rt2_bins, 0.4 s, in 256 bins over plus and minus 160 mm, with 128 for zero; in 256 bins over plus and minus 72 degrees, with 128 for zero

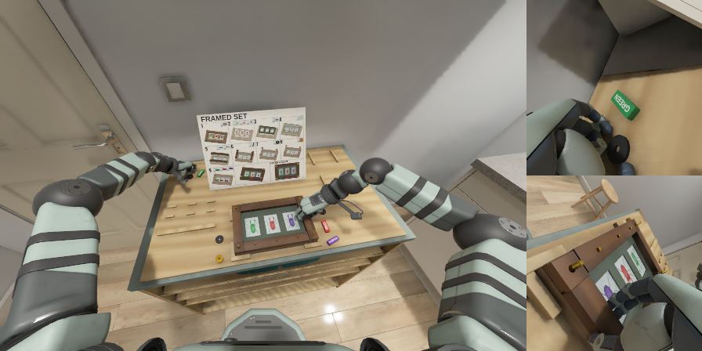R 452 -152 896, 13 4 -99, -21 98 1, 24, tips 13 22 104, 19 59 105, 5 58 105, -9 36 47. L 673 331 857, 0 0 -100, -94 35 0, 24, tips 13 -14 90, 13 -65 91, 5 -37 62, -9 -34 56. Base. Head 0 47. Camera 135 1 1450, 68 0 -73, 0 -100 0

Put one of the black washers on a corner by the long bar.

0 128 128 129 128 128 128 170 127 113 132 128 135 129 128 139 132 128 128 128 128 128 128 128 128 128 203 129 126 128 129 133 128 128 128 128 128 128 128 128 128 128 128 128
